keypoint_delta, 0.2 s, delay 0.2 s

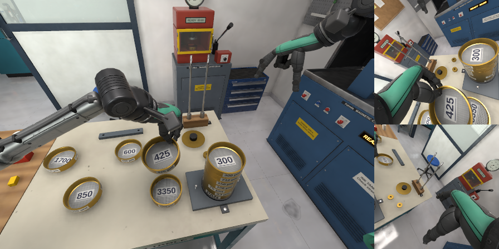R 275 214 440, 1 100 -1, -64 1 77, 96, tips 15 -12 123, 24 105 124, 6 106 125, -10 40 66, -21 39 60. L -39 329 301, 2 100 0, -57 1 -82, 0, tips 15 -40 124, 24 -53 125, 6 -53 125, -10 -43 56, -22 -42 50. Base. Camera 1322, 1 67 74, 100 -2 0

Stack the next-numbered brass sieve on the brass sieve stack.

R500500500500500500500500500t500500500i500500500m499500500r500500500l500499501 L585450495t502484494i498507497m499508496r500501500l500500500 B500500500
